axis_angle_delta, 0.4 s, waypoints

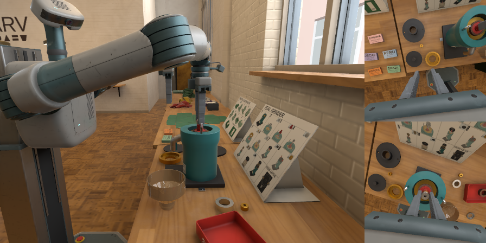R 571 8 247, 0 0 -100, 19 -98 0, 26. L 437 244 291, 0 -1 -100, 1 -100 1, 40. Base. Camera 508 -823 449, -1 97 -24, 100 0 -2

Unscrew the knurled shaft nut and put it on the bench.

right position: 0.0 0.0 0.0; rotation: 0.00 0.00 1.00 62.6; gripper: 1.6
left position: 0.0 0.1 0.0
base: 0.0 0.0 0.0
